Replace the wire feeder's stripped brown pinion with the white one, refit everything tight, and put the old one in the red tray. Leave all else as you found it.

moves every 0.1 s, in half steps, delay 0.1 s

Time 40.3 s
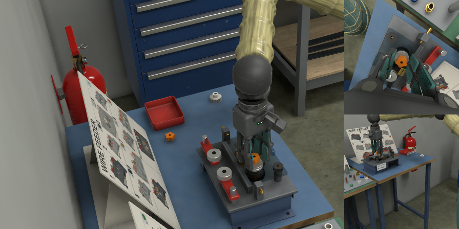C537 R526714485500600500409500459036e554653602

R500500500500608500500e521466494
R500500500498610501500
R502498499500608500500e524466490
R502496499500608500500
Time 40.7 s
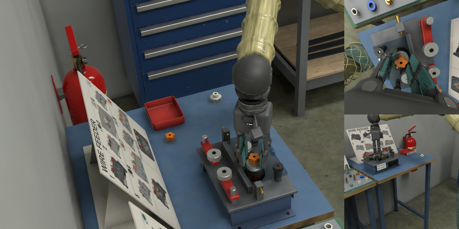C537 R526714485500600500408500539036e559646601

R500500500500610500500e528464487
R500500500500610500500
R500498500500612500500e532460482
R502498499500614500500
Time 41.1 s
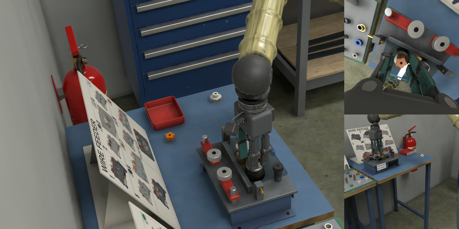C537 R526715486500600500466500594036e565638598

R502498499500614500500e537460478
R502498499500614500500
R500500500500610500464e542460473
R500498500500546500500
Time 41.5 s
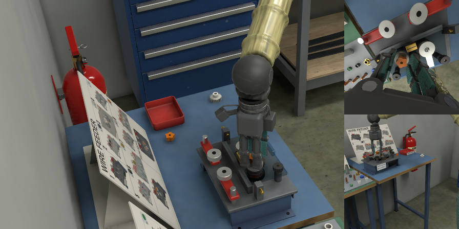C537 R526715486500600500549500587036e573629592

R502498499500454500500
R498500501500400500500e461538529
R498500501500386500500
R500500500500384500500e456548528
